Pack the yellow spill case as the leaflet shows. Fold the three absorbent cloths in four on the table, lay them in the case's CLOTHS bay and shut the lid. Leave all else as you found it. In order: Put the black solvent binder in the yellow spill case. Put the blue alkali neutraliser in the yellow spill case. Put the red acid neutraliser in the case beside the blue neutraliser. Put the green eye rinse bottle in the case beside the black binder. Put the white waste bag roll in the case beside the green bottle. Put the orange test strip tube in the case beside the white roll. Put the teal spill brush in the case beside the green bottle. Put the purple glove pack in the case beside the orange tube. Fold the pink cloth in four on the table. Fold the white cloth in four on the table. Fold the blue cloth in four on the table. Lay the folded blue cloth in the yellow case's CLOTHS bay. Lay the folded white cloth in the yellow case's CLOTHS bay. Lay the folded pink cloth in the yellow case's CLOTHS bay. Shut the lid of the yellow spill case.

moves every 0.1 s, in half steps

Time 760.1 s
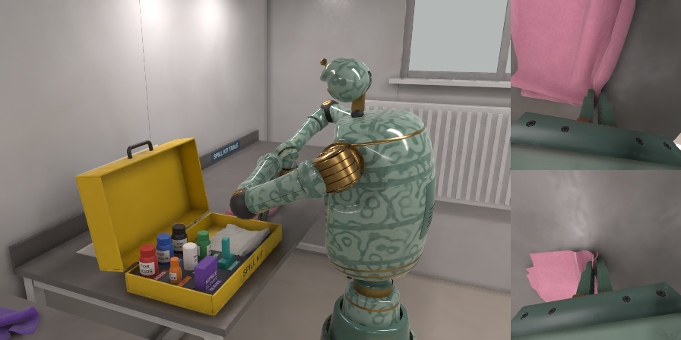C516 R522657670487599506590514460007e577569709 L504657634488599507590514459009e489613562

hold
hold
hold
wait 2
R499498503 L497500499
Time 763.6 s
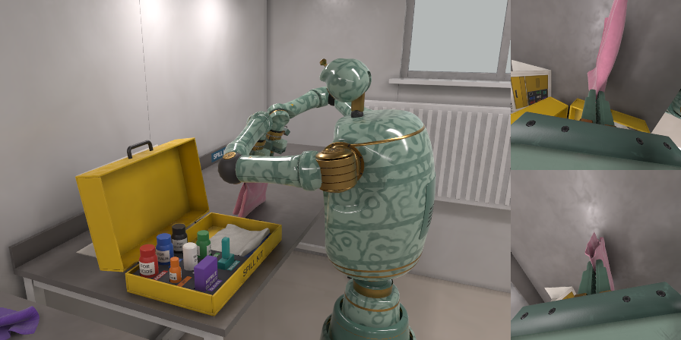C516 R508618674479597511588524458004e580550706 L491619638479597511588523458004e481585565

R488458493502500504500 L488456493502500504500
R487456491502500504500 L488456490502500504500
R488456490502500504500 L487456491502500504500e494474492
R488456488502500504500 L486456489502500504500
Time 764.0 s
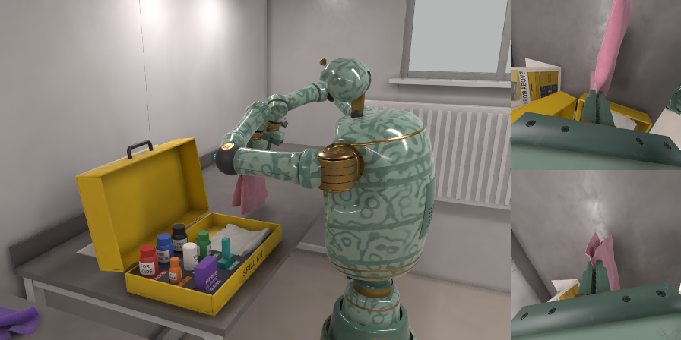C516 R505609672476596512587526459004e579546704 L488609636477597512587526458004e480578563

R488456488502500504500 L488458488502500504500
R486460485502500504500 L488460486502500504500
R488464479502500504500 L489464481502500504500
R488470475502500504500 L487468473
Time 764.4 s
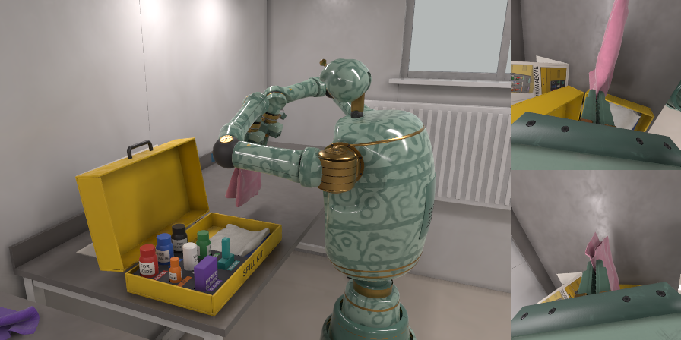C516 R502601669474596513586529459004e577542701 L485601633474596514586529458004e478572560

R487474469502500504500 L487472469501500502500
R489478468 L489480470
R491482473501500502500 L491484473
R494488478 L494488478499500503500e494500483
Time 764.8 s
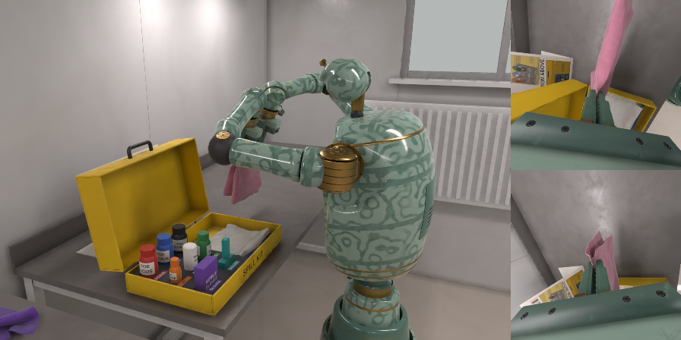C516 R499596663473595514586531459004e573538697 L482596627474595514586530459004e476568554

R495492485 L495490485e496500487
R498496492 L498496492500500500500
L500498496
hold
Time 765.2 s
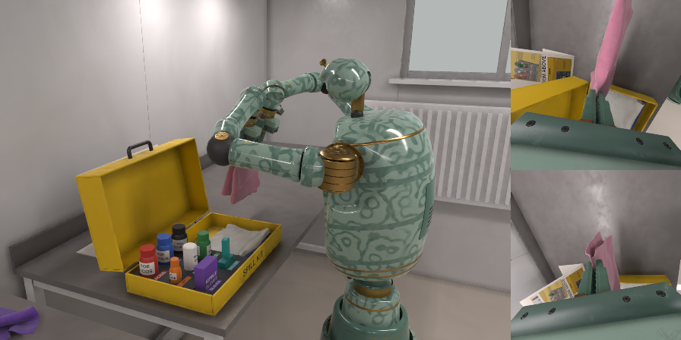C516 R499595661473595514586531459004e572538696 L481595624473595514586530459004e475568552

hold
hold
hold
hold
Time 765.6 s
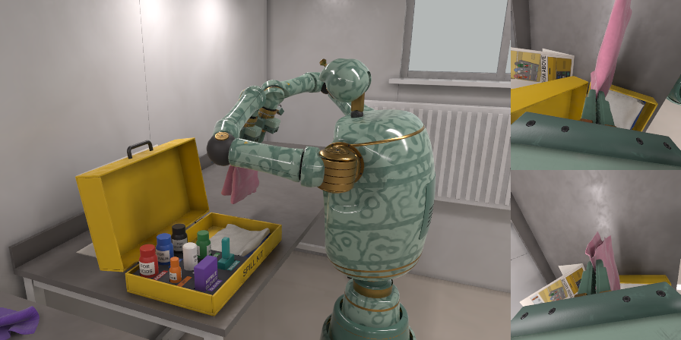C516 R499595661473595514586531459004e572538696 L481595624473595514586530459004e475568552

hold
hold
hold
hold
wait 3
